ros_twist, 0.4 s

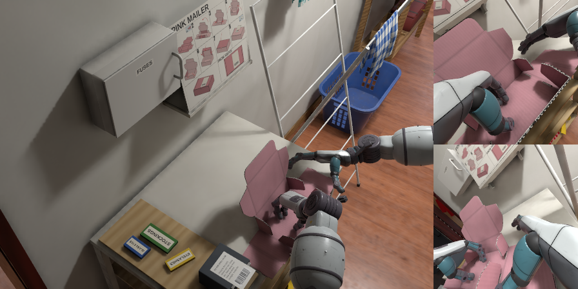R 577 -205 828, -2 94 -33, 100 3 0, 119, tips 22 -44 130, 30 160 131, 6 160 132. L 564 -27 804, 3 1 -100, -96 28 -2, 42, tips 21 -27 153, 30 -89 155, 6 -89 154. Base. Camera 249 826 2094, 41 -55 -73, -80 -60 0

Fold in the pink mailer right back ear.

right_twist: {linear: {x: -0.004, y: 0.088, z: -0.032}, angular: {x: 0.00, y: 0.00, z: 0.00}}
right_gripper: {position: 0.119}
right_thumb: {thumb_x: 0.000, thumb_y: 0.000, thumb_z: 0.000}
right_index: {index_x: 0.000, index_y: 0.000, index_z: 0.000}
right_middle: {middle_x: 0.000, middle_y: 0.000, middle_z: 0.000}
left_twist: {linear: {x: 0.000, y: 0.000, z: 0.000}, angular: {x: 0.00, y: 0.00, z: 0.00}}
left_gripper: {position: 0.045}
left_thumb: {thumb_x: 0.000, thumb_y: 0.000, thumb_z: 0.000}
left_index: {index_x: 0.000, index_y: 0.000, index_z: 0.000}
left_middle: {middle_x: 0.000, middle_y: 0.000, middle_z: 0.000}
cmd_vel: {linear: {x: 0.000, y: 0.000}, angular: {z: 0.000}}
